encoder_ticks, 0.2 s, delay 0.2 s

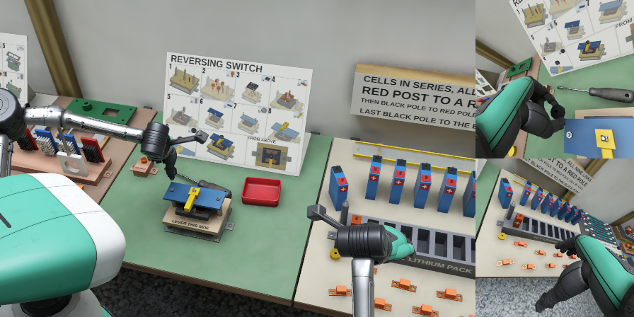R joints 74 66 -40 109 -113 89 -147, 535 -308 1069, 0 0 -100, 100 0 0, 96, tips 15 -12 123, 21 106 124, 4 106 125, -13 107 122, -28 104 102. L joints 135 52 -125 116 73 -90 112, 502 262 984, -1 -1 -100, -61 -79 1, 11, tips 16 -28 124, 15 -64 126, 6 -45 62, -10 -43 56, -22 -42 51. Torso joints 225. Base. Camera -41 -550 1926, 50 52 -69, 68 -73 -5
2889,2794,1592,3285,762,3056,376,96,15,-12,123,21,106,124,4,106,125,-13,107,122,-28,104,102,3585,2640,624,3369,2882,1028,3322,11,16,-28,124,15,-64,126,6,-45,62,-10,-43,56,-22,-42,51,225,0,0,2048

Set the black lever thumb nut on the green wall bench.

2891,2793,1592,3285,762,3057,375,96,15,-12,123,21,106,124,4,106,125,-13,107,122,-28,104,102,3542,2854,648,3439,2751,1214,2954,0,16,-39,121,17,-52,122,6,-45,63,-10,-43,56,-21,-42,51,225,0,0,2048
